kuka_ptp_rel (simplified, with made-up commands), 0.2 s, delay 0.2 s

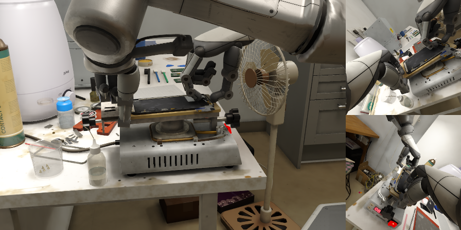R joints 85 11 -78 93 34 -87 93, 639 208 109, 19 3 -98, 97 14 19, 6, tips 17 34 123, 18 67 124, 7 47 80, -11 43 71. L joints 69 37 -24 46 97 -92 -68, 781 250 104, 2 -20 -98, -9 97 -20, 5, tips 17 -35 122, 19 -65 123, 7 -47 80, -11 -44 71. Torso joints 564. Camera 756 804 325, -9 -92 -38, -99 10 -2

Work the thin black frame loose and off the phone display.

R: PTP_REL {A1 -0.53, A2 1.21, A3 0.02, A4 1.39, A5 -0.39, A6 1.05, A7 -0.79}
R: GRIP(0.0)
L: GRIP(10.1)
